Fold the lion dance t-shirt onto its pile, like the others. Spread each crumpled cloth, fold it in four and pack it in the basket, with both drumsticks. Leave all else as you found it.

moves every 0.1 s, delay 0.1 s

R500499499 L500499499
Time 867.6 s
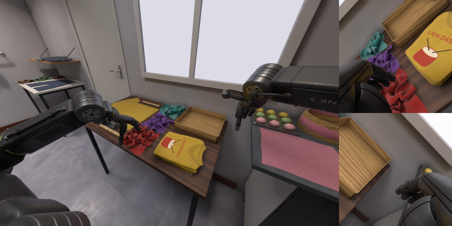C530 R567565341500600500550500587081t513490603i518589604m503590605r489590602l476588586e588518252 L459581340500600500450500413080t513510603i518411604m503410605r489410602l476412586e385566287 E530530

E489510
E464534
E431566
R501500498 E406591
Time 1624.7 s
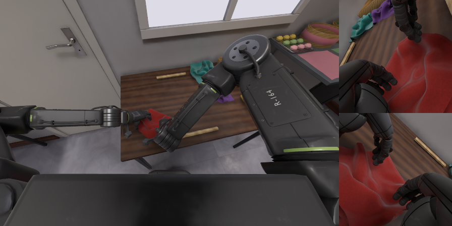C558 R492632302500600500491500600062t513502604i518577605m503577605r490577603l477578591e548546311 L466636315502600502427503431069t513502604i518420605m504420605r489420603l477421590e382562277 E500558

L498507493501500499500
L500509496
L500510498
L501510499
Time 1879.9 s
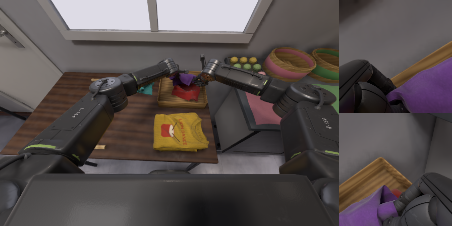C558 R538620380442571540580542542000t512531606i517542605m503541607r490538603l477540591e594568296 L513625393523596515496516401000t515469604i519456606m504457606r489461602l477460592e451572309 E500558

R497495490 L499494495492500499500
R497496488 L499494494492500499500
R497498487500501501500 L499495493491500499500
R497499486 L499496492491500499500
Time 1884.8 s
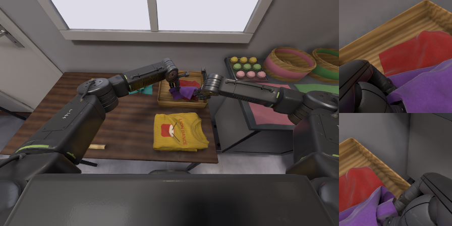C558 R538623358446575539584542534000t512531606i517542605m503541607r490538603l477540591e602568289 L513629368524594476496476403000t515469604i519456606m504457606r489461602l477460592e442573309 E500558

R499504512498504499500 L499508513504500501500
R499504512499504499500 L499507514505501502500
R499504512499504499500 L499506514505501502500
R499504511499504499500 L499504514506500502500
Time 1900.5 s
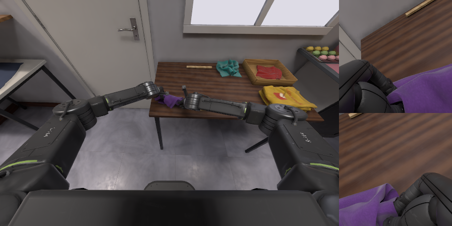C554 R516634362436567537573539556000t512531605i517542605m503541607r490538603l477540592e588580295 L490637375524597505496506400000t515469604i519456606m504457606r489461602l477460592e422580302 E500554

R500508460504493500500e517517479 L500509461493500500500
R500507461505492499500e517517478 L500506461494500500500
R500505462505491499500e516515478 L500504462495501500500
R500504464505491499500e515511480 L500503463496501500500
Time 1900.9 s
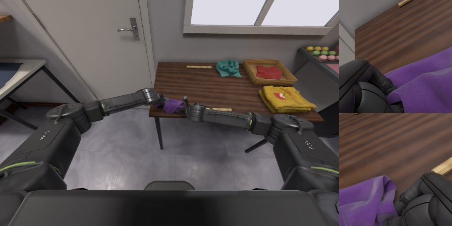C554 R515637352433566536570537562000t512531605i517542605m503541607r490538603l477540591e594585289 L490640365524597499496500400000t515469604i519456606m504457606r489461602l477460592e417582299 E500554

R500503466505492499500 L500502465496500500500
R500503468 L500501467496500500500
R500503469502496500500e509513482 L500501469
R500502471e507513483 L499500472497500500500
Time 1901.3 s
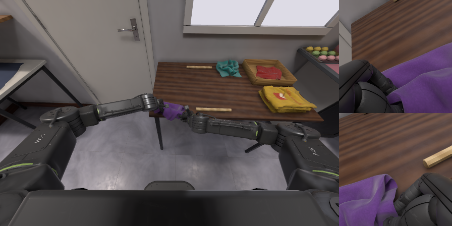C554 R515638340431565533564533569000t512531605i517542605m503541607r490538603l477540591e598588283 L490641353524597495496496400000t515469604i519456606m504457606r489461602l477460592e412583296 E500554

R500501474 L500498474497500500500
R500500477 L500497476497500500500e494497498
R500501480 L500497479497500500500
R499500485 L500498485
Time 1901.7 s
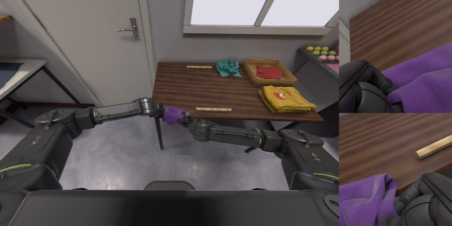C554 R515639333431564533563532570000t512531605i517542605m503541607r490538603l477540592e600591278 L490640345524597493496493400000t515469604i519456606m504457606r489461602l477460592e409584294 E500554

R499500491
hold
hold
hold
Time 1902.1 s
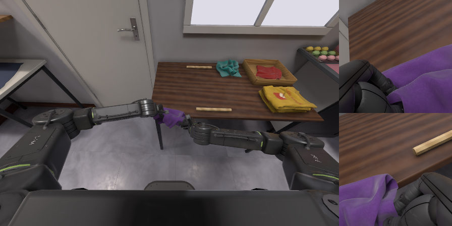C554 R515639330431564533563532570000t512531605i517542605m503541607r490538603l477540591e601592277 L490640342524597491496492400000t515469604i519456606m504457606r489461602l477460592e408583294 E500554

hold
hold
hold
L500500500
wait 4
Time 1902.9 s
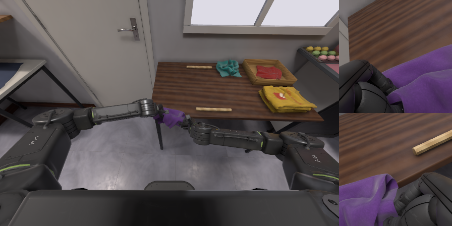C554 R515639330431564533563532570000t512531605i517542605m503541607r490538603l477540591e601592277 L490640342524597491496492400000t515469604i519456606m504457606r489461602l477460592e409583294 E500554

L500499499
R500499500 L500500500500500501500
R500499503 L500501501500501502500
R500499506 L500502502500501504500
R500498509500501500500 L501503504500501504500
R500498510 L501504506500501505500
R500498512 L501504509500500504500
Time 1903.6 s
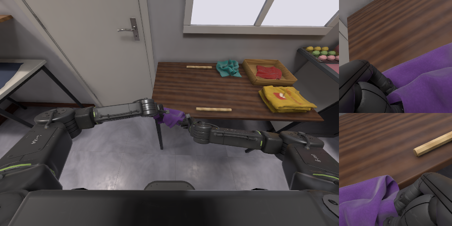C554 R515639331431564533563533570000t512531605i517542605m503541607r490538603l477540591e601592277 L490641343521597491495491400000t515469604i519456606m504457606r489461602l477460592e410583295 E500554

R500498513499502499500 L500503512500500504500
R500498514498502499500 L500502515500500504500
R500498514497502499500 L500501517
R500499515497502500500e494495510 L500501517501500503500
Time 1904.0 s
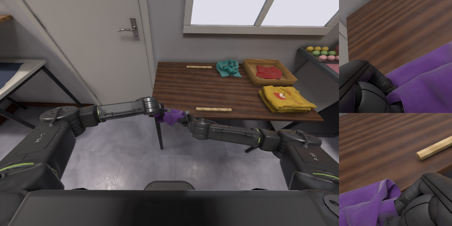C554 R515638335431565533564533569000t512531605i517542605m503541607r490538603l477540592e599592279 L490642347517598490496491401000t515469604i519456606m504457606r489461602l477460592e413583297 E500554

R499499514497502500500 L500501517
R499499514 L500502517501500502500
R500500513498502499500 L499503517
R500500511 L500503514500500501500
